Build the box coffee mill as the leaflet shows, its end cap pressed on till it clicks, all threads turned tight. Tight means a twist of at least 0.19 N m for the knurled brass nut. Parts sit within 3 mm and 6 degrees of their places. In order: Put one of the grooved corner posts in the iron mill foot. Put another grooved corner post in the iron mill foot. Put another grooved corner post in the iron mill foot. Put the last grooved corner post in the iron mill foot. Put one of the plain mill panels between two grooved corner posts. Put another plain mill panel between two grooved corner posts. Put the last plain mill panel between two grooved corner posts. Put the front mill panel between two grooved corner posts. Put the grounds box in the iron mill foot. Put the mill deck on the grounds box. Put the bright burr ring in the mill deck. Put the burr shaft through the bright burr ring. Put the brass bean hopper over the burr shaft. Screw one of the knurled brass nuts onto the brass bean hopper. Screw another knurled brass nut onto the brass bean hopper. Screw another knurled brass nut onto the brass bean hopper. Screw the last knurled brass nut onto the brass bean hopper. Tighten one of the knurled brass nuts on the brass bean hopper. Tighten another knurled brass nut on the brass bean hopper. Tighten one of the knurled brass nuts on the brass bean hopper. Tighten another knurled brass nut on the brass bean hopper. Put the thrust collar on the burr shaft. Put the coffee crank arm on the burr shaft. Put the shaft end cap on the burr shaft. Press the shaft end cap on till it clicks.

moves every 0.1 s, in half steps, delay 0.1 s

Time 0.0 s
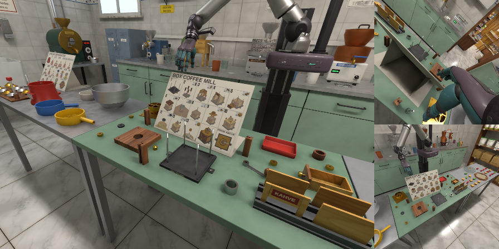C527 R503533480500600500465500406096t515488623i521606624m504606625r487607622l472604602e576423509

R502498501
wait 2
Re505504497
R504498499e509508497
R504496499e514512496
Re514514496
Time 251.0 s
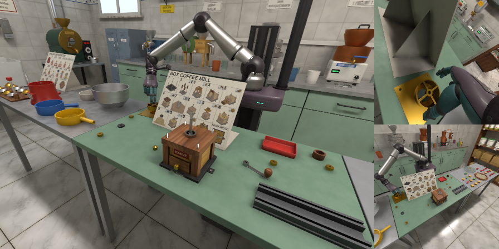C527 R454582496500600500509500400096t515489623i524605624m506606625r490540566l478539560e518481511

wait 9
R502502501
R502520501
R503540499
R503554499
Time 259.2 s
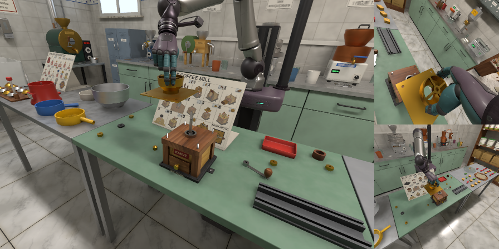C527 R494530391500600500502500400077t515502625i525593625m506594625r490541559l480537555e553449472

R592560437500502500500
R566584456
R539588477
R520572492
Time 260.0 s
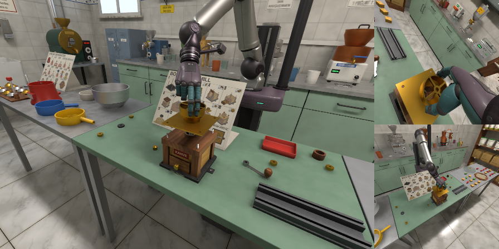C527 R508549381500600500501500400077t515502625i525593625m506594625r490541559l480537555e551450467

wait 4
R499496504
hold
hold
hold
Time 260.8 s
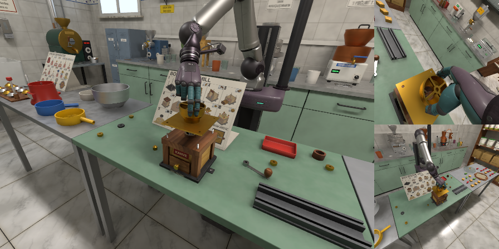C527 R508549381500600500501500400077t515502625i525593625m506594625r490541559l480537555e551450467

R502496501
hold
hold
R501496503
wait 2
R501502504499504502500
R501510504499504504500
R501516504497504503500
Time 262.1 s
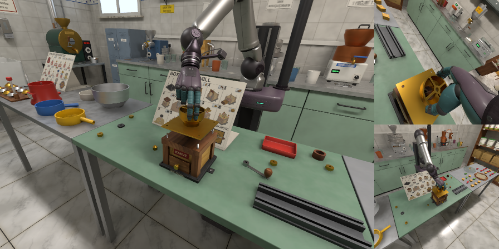C527 R508553382499600499499499400077t515502625i525593625m506594625r490541559l480537555e549451467

hold
R499510502
R499522502
R501530503
R501526503
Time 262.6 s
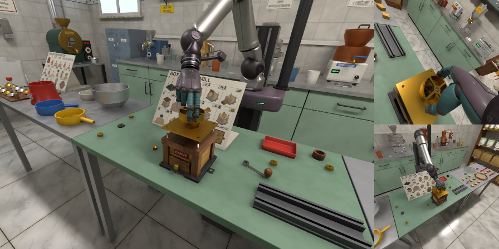C527 R507556382499600499499499400077t515502625i525593625m506594625r490541559l480537555e547452466

R501518503500500500500
R501514503
hold
R502502501
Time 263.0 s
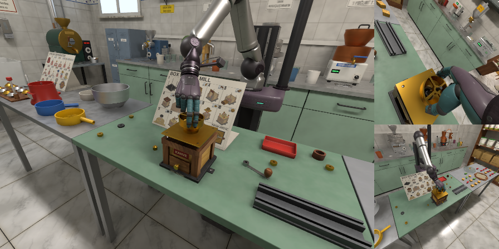C527 R507560382499600499499499400077t515502625i525593625m506594625r490541559l480537555e545453466

hold
hold
R501496503
hold
R501502503
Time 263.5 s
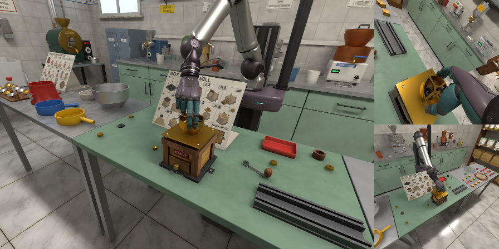C527 R508560382499600499499499400077t515502625i525593625m506594625r490541559l480537555e545453466

R501506503
R501512503
R499512502
R500508500
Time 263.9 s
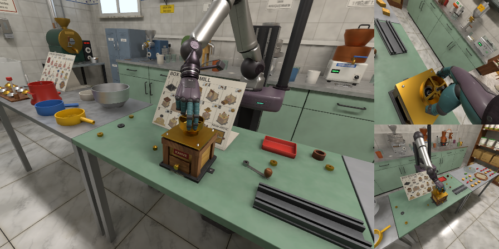C527 R508562382499600499499499400077t515502625i525593625m506594625r490541559l480537555e543454466

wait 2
R501500503t502532497i498483500m501483498l500500501
Rt500511501i499494501m500494500l500500501
Rt500499500i500501500m500501500l501500500
Rt500497500i500503500m500503500l501500500
Rt500496500i500505500m500505500
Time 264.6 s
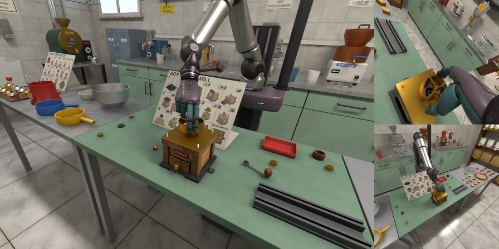C527 R507563382499600499499499400081t515500624i525594625m506595625r490541559l480537555e543455465

Rt500489499i499510500m500512500r500500502l500501501
Rm501509500
Rt500494499m501504500r500501504l500502503
Ri499501500r500500504l500501503
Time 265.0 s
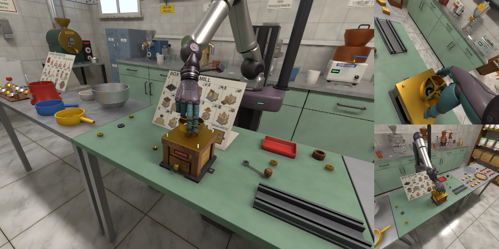C527 R508563382499600499499499400096t515489623i525604625m506606625r490541560l479538556e543455465

hold
Ri499499500
Rr500500502l500501501
hold
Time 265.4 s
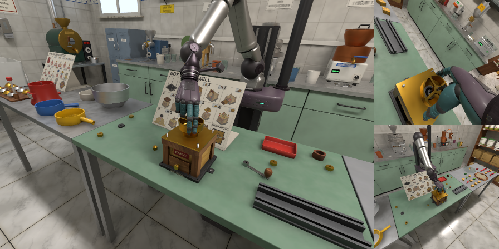C527 R508563382499600499499499400096t515489623i524604625m507605626r490541564l479538559e543455465

hold
R502482501
R502464501
R502442501
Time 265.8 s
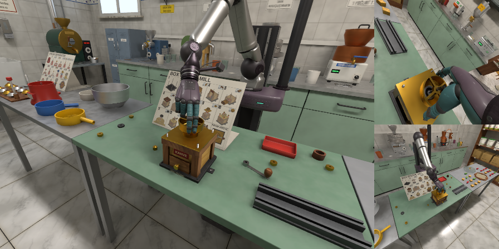C527 R508561382499600499499499400096t515489623i523604625m507605626r490541565l479539560e544454466

R501432503
R501434503
R501446503
R499468502
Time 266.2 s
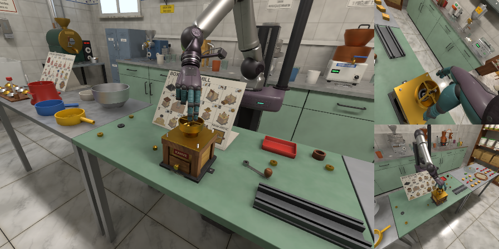C527 R508550382499600499499499400096t515489623i523604625m507605626r490541565l479539560e551450468

hold
hold
hold
B500501500
B501510500
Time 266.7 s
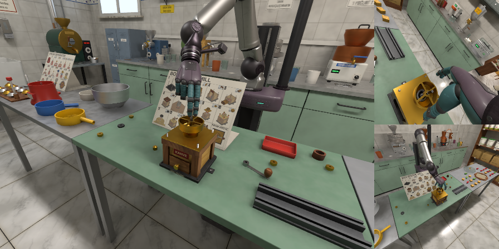C527 R507548382499600499499499400096t515489623i523604625m507605626r490541565l479539560e552450468

B502525500
B502538500
B502542500
B502535499
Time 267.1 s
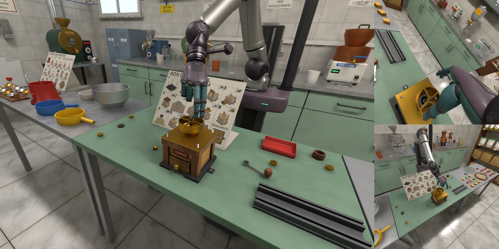C527 R517548375499600499499499400096t515489623i523604625m507605626r490541565l479539560e563450460

B501519499
hold
hold
hold
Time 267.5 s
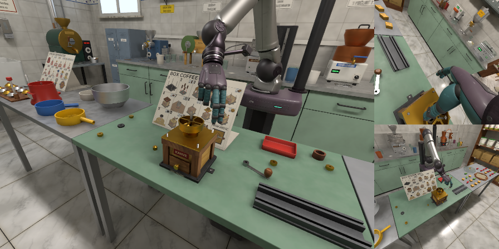C527 R523548372499600499499499400096t515489623i523604625m507605626r490541565l479539560e567450458

hold
hold
hold
R501498503
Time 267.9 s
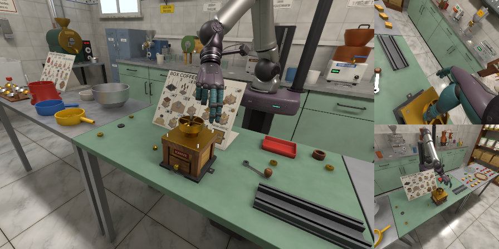C527 R522548372499600499499499400096t515489623i523604625m507605626r490541565l479539560e567450458

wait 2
R522508505500494500500t500513501i500488501m500491500
R543520510500484500500t500515501i500485501m500489500
R575536514500474500500t500514501m500489500
R597546518500466500500t500510500i500489500m500488500
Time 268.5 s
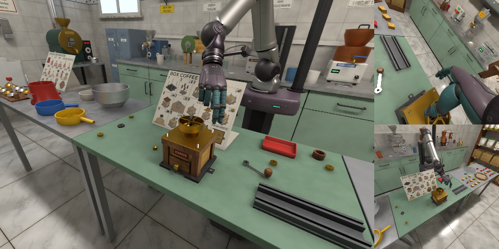C527 R527550373499600499504499400077t515502625i523592626m507596625r490541565l479539560e567450459

R613556519500460500500t500511500i500489500m500488500
R621560522500456500500t500511500i500489500m500488500
R623564522501456498500t500510500i500489500m500488500
R623564522501456498500t500509500i500495500m500489500
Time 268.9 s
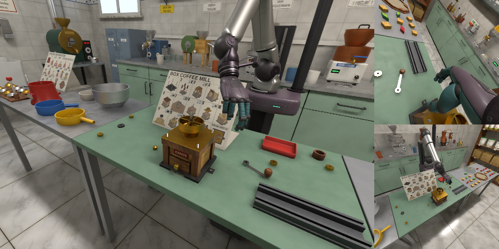C527 R546560376499600499528500404052t515514625i523579626m506582626r490541565l479539560e565450460

R623566522501456498500t500502500i500495500m500494500
R621568522500454500500t500502500m500496500
R621572522500454500500t500501499i500497499m500498499
R617574521500456500500t501509498i500495499m500495498r500500499l500500498
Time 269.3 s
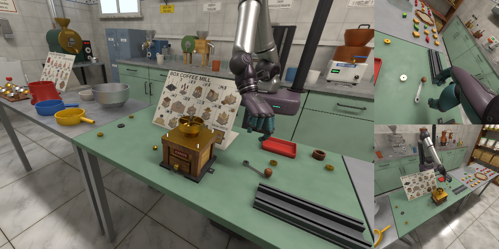C527 R568572379499600500553500415040t515519625i523573626m506573626r490541565l479539560e558454457

R605580519501458498500t500503500i500498500m500498500r500499500l500500499
R587584517501462498500t501506499i500497500m500497500r500500499l500500499
R557578512501470498500t500497501i500502501m500502501r500500501l500500501
R531566508500482500500
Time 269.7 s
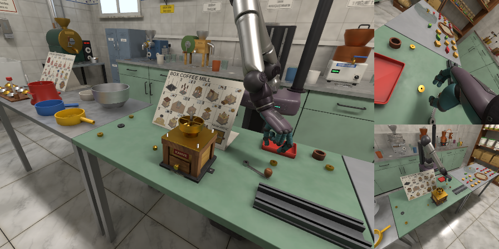C527 R585587382500600500572500431030t515525624i523570625m506570625r490540565l479539559e547465446

R511540504i500503500
hold
hold
hold
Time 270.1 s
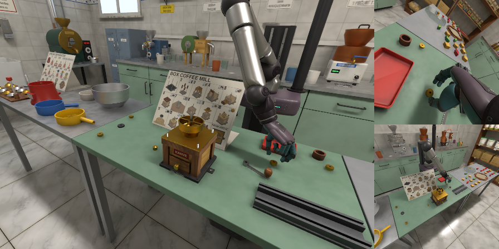C527 R588593382500600500576500435036t515521625i523572625m506572625r490541566l478539559e543469443

R499498502500498500500
hold
hold
hold
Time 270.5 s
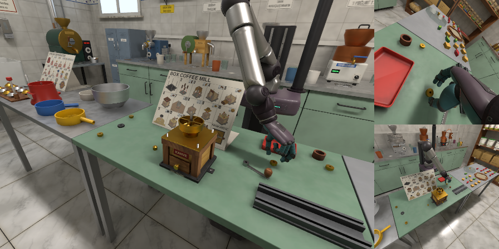C527 R588593382500600500576500435036t515521625i523572625m506572625r490541566l478539559e543469443

R499516502
R500530500498502499500
R500538500
R500532500
R499524502
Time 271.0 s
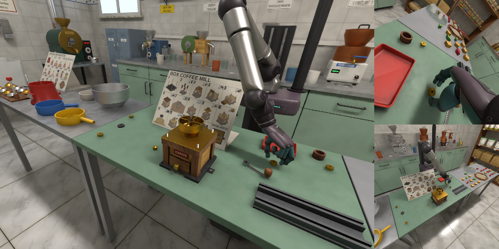C527 R588598382500600500576500435036t515521625i523572625m506572625r490541566l478539559e538475441

R499518502
hold
R501504503
hold
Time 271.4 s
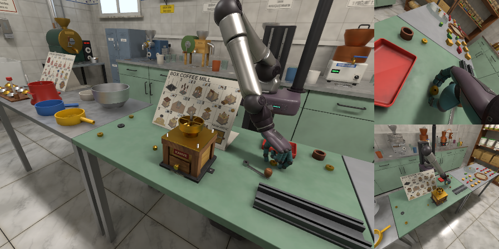C527 R588601382500600500576500435036t515521625i523572625m506572625r490541566l478539559e537478440

hold
hold
Rt500506500i500496500m500495500
hold
Rt500506500i500496500m500495500
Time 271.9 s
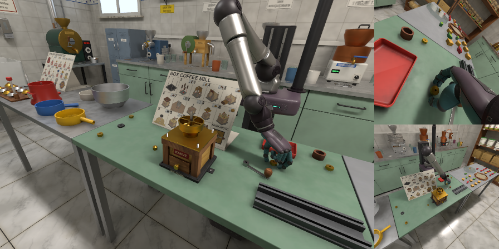C527 R588601382500600500576500435029t515525625i523570625m506569625r490541566l478539559e537478440

Rt500505500i500496500m500495500
Rt500504500i500496500m500495500
Rt500504500i500496500m500495500
Rt499500500i500496500m500499500
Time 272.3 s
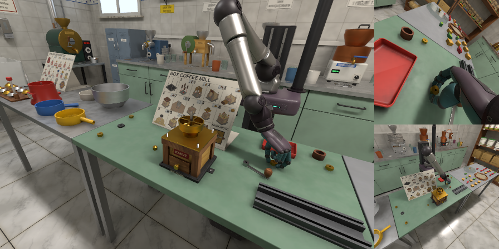C527 R588601382500600500576500435021t515529625i523565625m506564626r490541566l478539559e537478440

Ri500496500
Ri500498500
Rt501507499m500497499
Rt501510497i500499499m500495498r500500497l501500497
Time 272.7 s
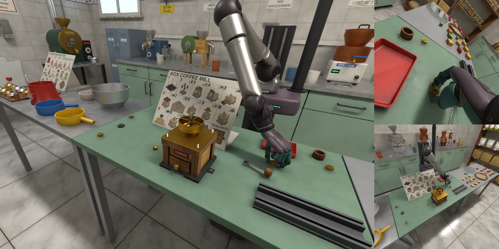C527 R588601382500600500576500435020t515528625i524563626m506564626r490541566l478539559e537478440

Rt501509498m500496499
Ri500498499
Ri499497499r500500497l500500498
Rm499495498l500500498
